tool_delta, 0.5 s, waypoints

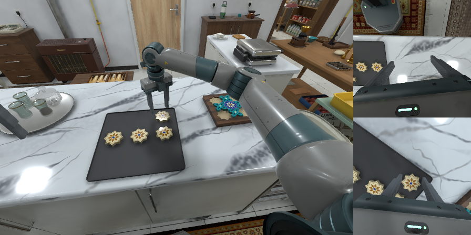R -83 465 542, 0 100 0, 83 0 56, 69. L -492 312 235, 0 100 0, -96 0 -29, 128. Base. Head -17 44. Camera 1414, 0 70 72, 100 0 0

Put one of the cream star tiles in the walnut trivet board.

R499500524 L500500500500500500500 B500500500 E500500
